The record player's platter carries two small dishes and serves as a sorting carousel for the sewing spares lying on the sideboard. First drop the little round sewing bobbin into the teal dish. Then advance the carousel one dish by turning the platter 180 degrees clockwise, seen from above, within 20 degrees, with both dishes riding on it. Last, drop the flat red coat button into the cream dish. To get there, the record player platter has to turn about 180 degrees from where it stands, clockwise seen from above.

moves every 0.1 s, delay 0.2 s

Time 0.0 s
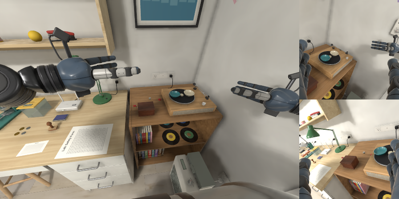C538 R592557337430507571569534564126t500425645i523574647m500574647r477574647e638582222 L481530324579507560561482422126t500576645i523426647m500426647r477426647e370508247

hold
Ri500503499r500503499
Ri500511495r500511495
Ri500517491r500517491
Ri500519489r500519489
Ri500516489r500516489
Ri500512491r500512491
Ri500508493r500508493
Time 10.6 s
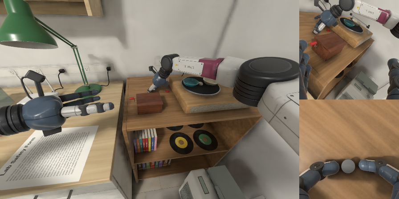C538 R508593391467588533563494577029t500476629i523603629m500523630r477603628e572532306 L466550307580519557560462429126t500576645i523426647m500426647r477426647e361525221

hold
R500502500t500503500m500498500r500499501
R500503500t500505500m500495500
hold
Rt500504500m500495500
R501499501m500495500r500499501
R501494501t500502500m500495500
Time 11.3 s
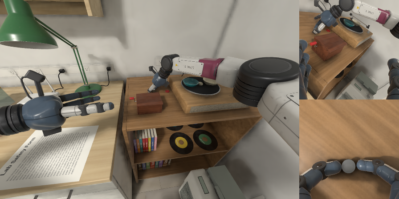C538 R508593391467588533563495577020t500480629i523603629m500518630r477603628e572533306 L466550307580519557560462429126t500576645i523426647m500426647r477426647e361525221

R500486500t500498500m500499500
R499478500t500500499i500497502m500498499r500497503
R500474500i500495505r500495504
R500476500t500503499i500495504m500497499
R500485500i500495504r500497503
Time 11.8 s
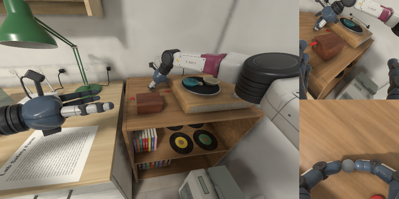C538 R508584391467588534563495577018t500480629i523600632m500515630r477599632e572529305 L466550307580519557560462429126t500576645i523426647m500426647r477426647e361525221

Ri500495503r500496503
Ri500497503r500495503
Ri500498502r500497502
Rr500498501
Ri500500499
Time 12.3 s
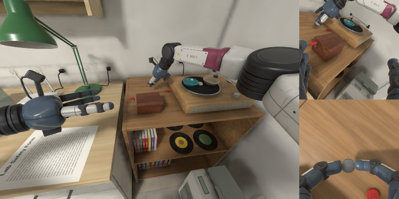C538 R508581391467588533563495577017t500481629i523595636m500515631r477593636e571527305 L465550307580519557560462429126t500576645i523426647m500426647r477426647e361525221

hold
Ri500499500
R499500500
hold
hold
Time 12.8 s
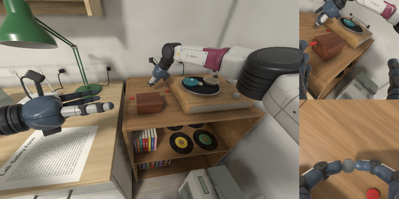C538 R508581391467588533563495577017t500481629i523593636m500515631r477592637e571527305 L466550307580519557560462429126t500576645i523426647m500426647r477426647e361525221

hold
R501491500
R502479500
R510466498500501500500
R519460495499502500500
R531463492499503500500
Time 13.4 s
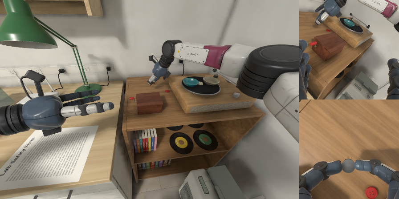C538 R510573391467588534564494577017t500481629i523593636m500515631r477592637e572523304 L466550307580519557560462429126t500576645i523426647m500426647r477426647e361525221

R540468490499504500500 L500500500
R546474489499504499500
R548477488498504499500
R549479488498504500500
R550481488498504500500
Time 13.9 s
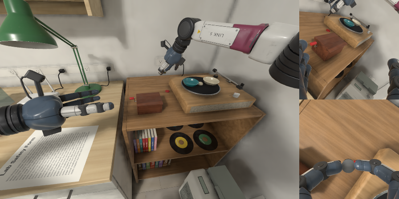C538 R527558386470589535568495573017t500481629i523593636m500515631r477593637e590514298 L465550307580519557560462429126t500576645i523426647m500426647r477426647e361525221

R551486488498504499500
R549494488499504499500
R539512491499503500500
R527528494499502500500
R513531498
